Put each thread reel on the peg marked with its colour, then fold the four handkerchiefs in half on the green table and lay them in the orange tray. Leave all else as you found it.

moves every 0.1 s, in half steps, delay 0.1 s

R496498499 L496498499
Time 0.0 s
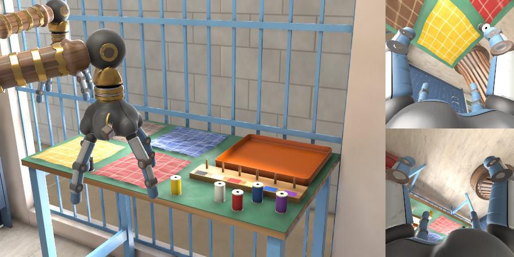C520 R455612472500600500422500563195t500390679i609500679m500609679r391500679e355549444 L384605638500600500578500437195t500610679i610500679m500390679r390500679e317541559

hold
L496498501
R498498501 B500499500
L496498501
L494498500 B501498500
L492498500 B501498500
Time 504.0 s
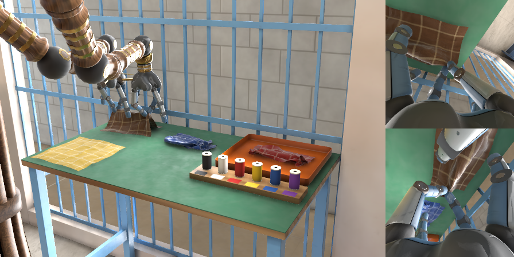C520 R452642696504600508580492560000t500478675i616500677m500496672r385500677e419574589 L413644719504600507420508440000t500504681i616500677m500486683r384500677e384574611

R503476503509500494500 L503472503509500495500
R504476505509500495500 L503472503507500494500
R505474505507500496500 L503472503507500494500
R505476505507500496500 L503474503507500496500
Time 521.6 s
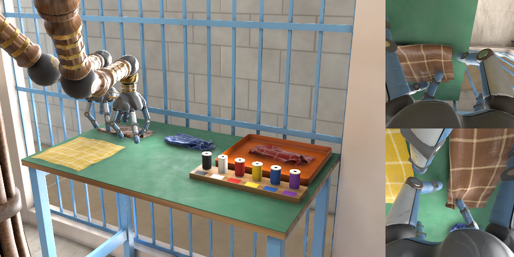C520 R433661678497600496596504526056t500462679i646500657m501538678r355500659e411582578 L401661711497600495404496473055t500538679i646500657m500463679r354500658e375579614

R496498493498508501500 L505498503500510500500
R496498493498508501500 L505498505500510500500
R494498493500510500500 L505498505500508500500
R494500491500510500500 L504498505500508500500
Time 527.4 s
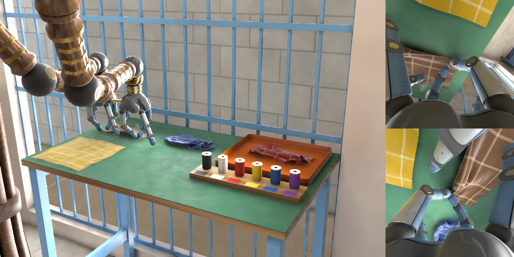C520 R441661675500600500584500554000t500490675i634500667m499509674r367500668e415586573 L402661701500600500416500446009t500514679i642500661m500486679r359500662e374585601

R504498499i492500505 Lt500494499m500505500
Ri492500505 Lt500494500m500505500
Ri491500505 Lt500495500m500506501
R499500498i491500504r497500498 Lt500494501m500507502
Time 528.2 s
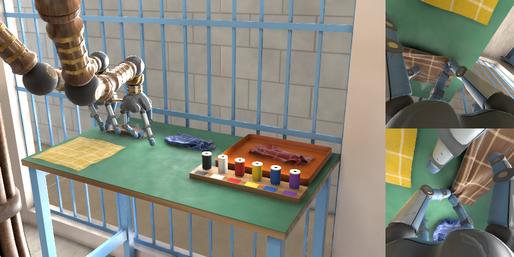C520 R441661675500600500584500554000t500490675i616500676m499509674r375500673e415586574 L402660702500600500416500446000t500507682i642500661m500493682r360500663e375584601

Li492500506r505500504
Li491500506r504500503
Li493500505r503500502
L499498496i492500505
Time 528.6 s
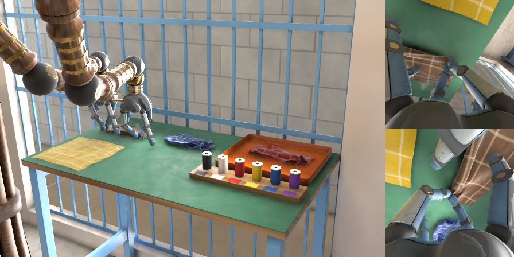C520 R441661675500600500584500554000t500490675i616500677m499509674r375500673e415586574 L402660702500600500416500446000t500506682i632500668m500494682r368500669e375584601

L499492496i492500505r501500501
L499484498
L499478498i496500502
R499496498 L499480496t500481487i504500498m500528480r495500496
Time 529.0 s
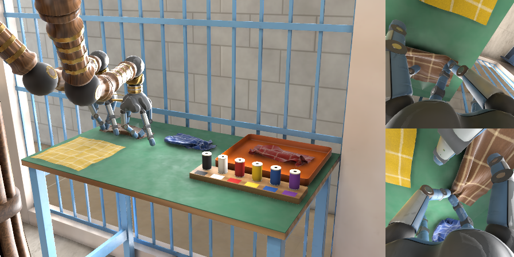C520 R441661675500600500584500554000t500490675i616500677m499509674r375500673e415586574 L402658702500600500416500446000t500506682i624500673m500494682r371500671e375584601

R500494500 L499486496t500504495i514500490m500501492r488500491
R500490500500502500500 L499492496500502500500t500520498i519500486m500480497r489500492
R502488499 L496496495t500521499i516500487m500477498r490500492
R502488501500502500500 L496496495500502500500t500518501i510500492r493500494
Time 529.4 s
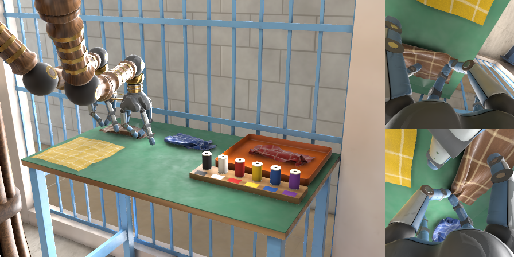C520 R442659675500600500584500554000t500490675i616500677m499509674r375500673e415586574 L402656702500600500415500447022t500522679i641500661m500481678r359500662e375585600

R500486500500504500500 L496496495500504500500t500507500
R500486500 Lr495500496
R500488500500502500500 L498498494500502500500
R501486502500502500500 L498498494500502500500
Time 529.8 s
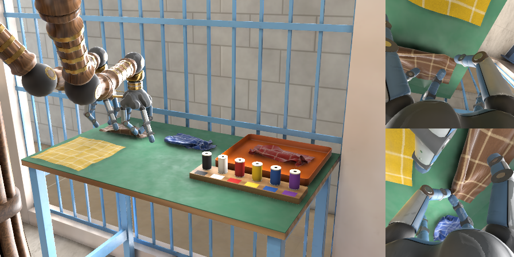C520 R442657676500600500585500552000t500490675i616500677m499509674r375500673e415585575 L401656701500600500414500448039t500529679i646500657m500471679r355500658e374585600

R501486502502502499500 L496498495500502500500
R501486502502504499500 L496498495500502500500e506496500
R500488500 L496498495500502500500
R500488500500502500500 L498496494502504499500
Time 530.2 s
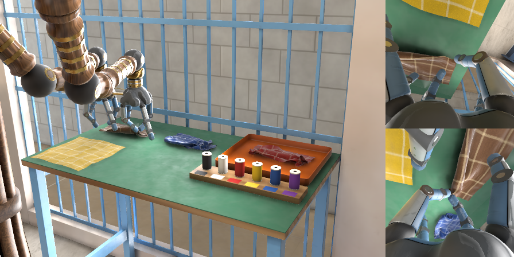C520 R442654677500600500587500550000t500490675i616500677m499509674r375500673e415585575 L401656700500600500413500450039t500529679i646500657m500471679r354500657e374585599

R500488500 L496498495
R500488500500502500500 L497498497500502500500
R500492500 L497498497
hold
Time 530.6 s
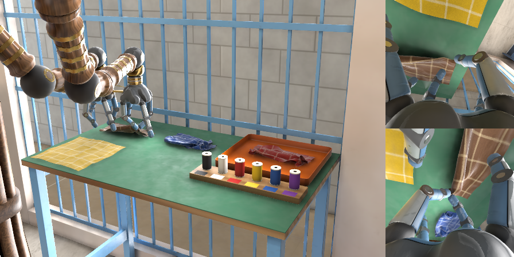C520 R442652677500600500587500549000t500490675i616500677m499509674r374500673e415585576 L400655700500600500412500452039t500529679i646500657m500471679r354500657e373586598

hold
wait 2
L497500497499500502500
L495502497495500504500
L493504498491500505500
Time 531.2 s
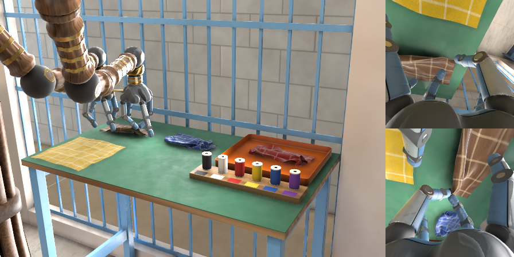C520 R442652677500600500587500549000t500490675i616500677m499509674r374500673e415585576 L400656699499600499412499452039t500529679i646500657m500471679r354500657e374585599

L491504498489500507500
L493504498491500506500
L495506495495500504500
L496508495
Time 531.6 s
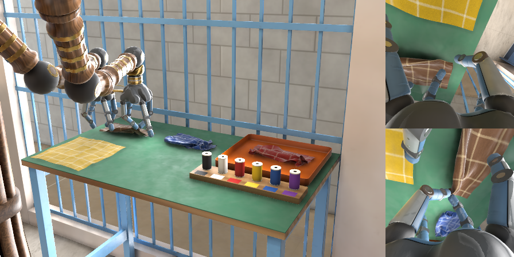C520 R442652677500600500587500549000t500490675i616500677m499509674r374500673e415585576 L398657699495600492413492452039t500529679i646500657m500471679r354500657e375583604

L497508497
L499508498500500500500
L500508500
L502506499
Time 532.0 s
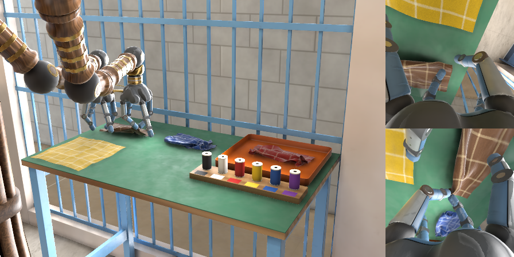C520 R442652677500600500587500549000t500490675i616500677m499509674r374500673e415585576 L398660699495599491413491452039t500529679i646500657m500471679r354500657e375583604

L502504501
L503500503
L504498505
L504498505
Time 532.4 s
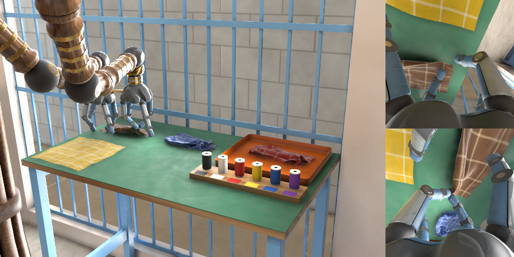C520 R442652677500600500587500549000t500490675i616500677m499509674r374500673e415585576 L398661700495599491413491452038t500529679i646500657m500471679r354500657e375583606

L504498505
L504498505
L504498505
L504498505m500499500
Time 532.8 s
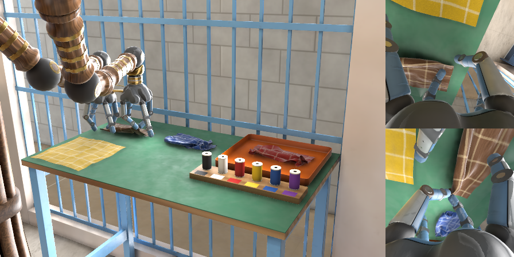C520 R442652677500600500587500549000t500490675i616500677m499509674r374500673e415585576 L399661702495599491413491452038t500529679i646500657m500471679r354500657e376582607

L504498505
L504498505
L504498505
L504498505
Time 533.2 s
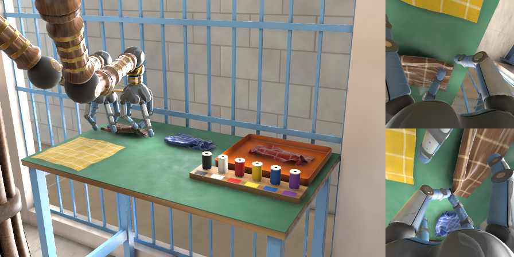C520 R442652677500600500587500549000t500490675i616500677m499509674r374500673e415585576 L400661704495599491413491452039t500529679i646500657m500471678r354500657e377580609

L504498505
L505498505
L504498505
L501498504
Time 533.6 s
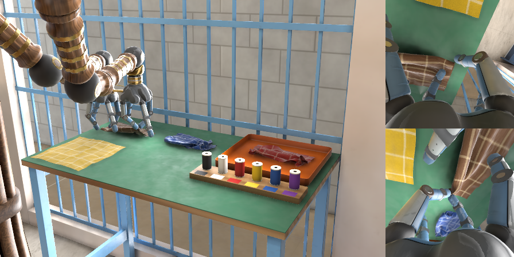C520 R442652677500600500587500549000t500490675i616500677m499509674r374500673e415585576 L401661705495599491413491452039t500529679i646500657m500471678r354500657e377579611

L502498501
L501498498
L499498496502500499500
L496498493504500499500
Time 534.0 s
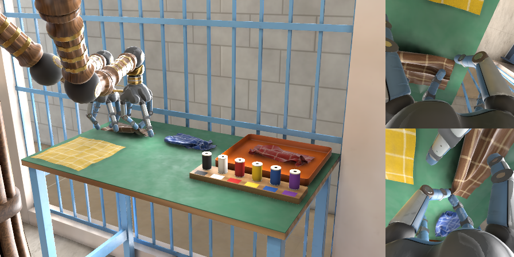C520 R442652677500600500587500549000t500490675i616500677m499509674r374500673e415585576 L402661706495599491413491452039t500529679i646500657m500471678r354500657e377579611

L495498489503500497500
L495500489503500497500
L495500491504500499500
L495498491504500499500
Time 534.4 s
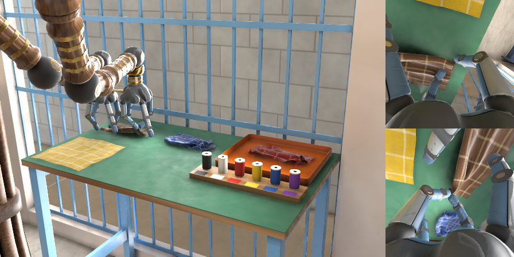C520 R442652677500600500587500549000t500490675i616500677m499509674r374500673e415585576 L401661704496600494412494452039t500529679i646500657m500470678r354500657e376582607

L495500489503500497500e499504488
L495500489503500497500
L497498490505500496500
L495500491
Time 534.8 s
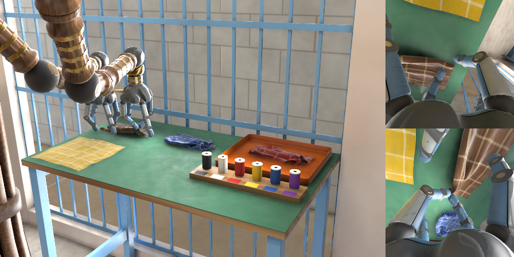C520 R442652677500600500587500549000t500490675i616500677m499509674r374500673e415585576 L400661703498600497412497452039t500529679i646500657m500470679r354500657e374584603

L495500491504500499500
L497498490
L498498492501500498500
hold
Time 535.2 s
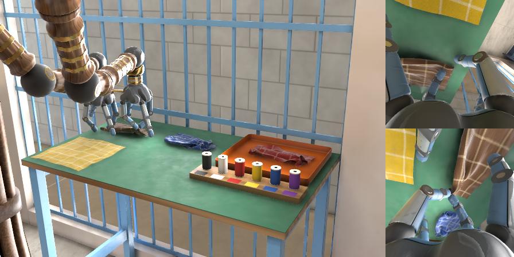C520 R442652677500600500587500549000t500490675i616500677m499509674r374500673e415585576 L399661701500600500412499452039t500529679i646500657m500470679r354500657e372586600

hold
hold
Lt500498499m500501500
L501498498t500494497i497500502m500507497r503500502
Lt500497500i500500499m500504500r501500500
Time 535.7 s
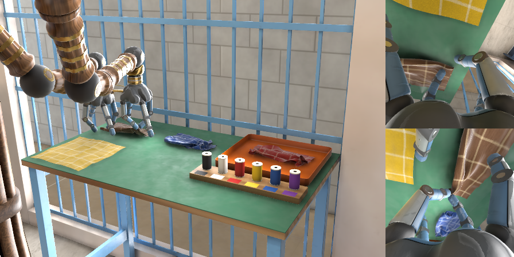C520 R442652677500600500587500549000t500490675i616500677m499509674r374500673e415585576 L399661701500600500412500452038t500528679i646500658m500471678r354500657e372586600

L502498499t500495498i498500502m500507497r502500502
L502498499t500501501i502500499m500498501r498500498
L504498499t500497501m500502502
Li501500499m500500502
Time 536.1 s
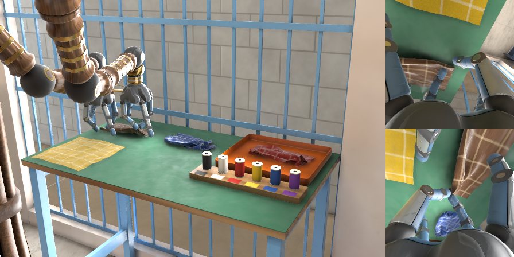C520 R442652677500600500587500549000t500490675i616500677m499509674r374500673e415585576 L400661702500600500412500452029t500524678i646500658m500475677r355500658e373586601

L501498498t500496501m500503501
L501498498t500498499m500504499
L502498499t500492496i498500501m500512494r502500502
L502498499t500498500i502500498m500502500r500500501
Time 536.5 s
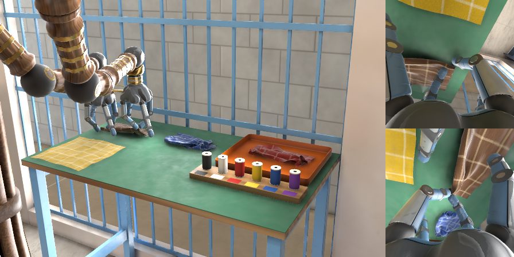C520 R442652677500600500587500549000t500490675i616500677m499509674r374500673e415585576 L400661702500600500412500452022t500520678i643500660m500479678r354500657e373585601

Lt500498502m500502502r499500500
L501498498t500499502m500499503
L504498499t500496500m500503501
Lt500497499m500503499
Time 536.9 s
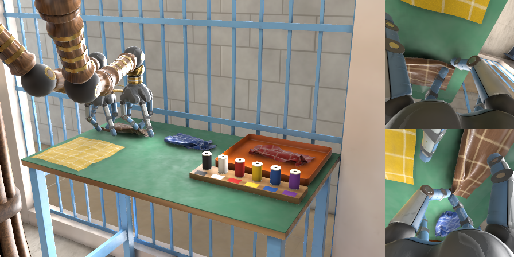C520 R442652677500600500587500549000t500490675i616500677m499509674r374500673e415585576 L401661702500600500412500452014t500516679i642500661m500482679r353500657e373585601

L502498499t500492496i501500499m500512494r503500503
L504498499t500496500i504500497m500504500r501500500
L506496498
L504496499t500499502m500500503r498500498
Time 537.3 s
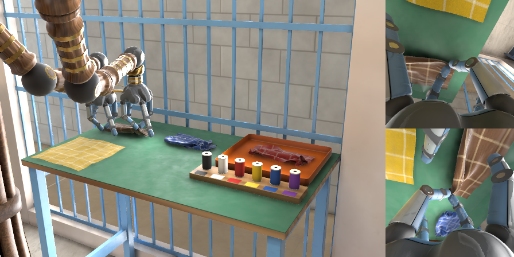C520 R442652677500600500587500549000t500490675i616500677m499509674r374500673e415585576 L402661702500600500412500452002t500510678i643500660m500489677r356500659e374585602

Lt500496501m500503501
Lt500495500m500505500
Lt500494500m500507501
Lt500494500m500508500
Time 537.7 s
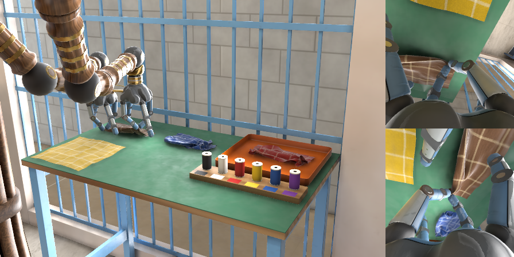C520 R442652677500600500587500549000t500490675i616500677m499509674r374500673e415585576 L402661702500600500412500452000t500509681i646500658m500490681r354500657e374585602

Lt500491495i499500501m500512495r501500501
Lt500479488i494500505m500527484r507500506
Lt500470481i493500506m500540472
Lt500467478i492500506m500543468r508500506
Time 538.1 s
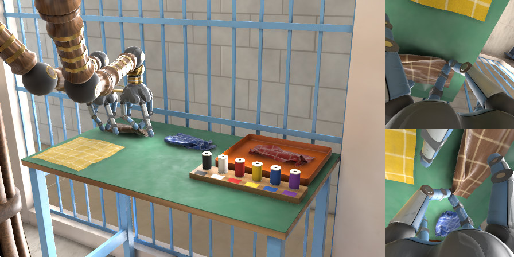C520 R442652677500600500587500549000t500490675i616500677m499509674r374500673e415585576 L402660703500600500412500452000t500509682i643500660m500491682r357500660e374585602

Li492500506r508500506
Li492500506r508500506
L497498497i492500505r508500505
L499494498i492500505r508500505
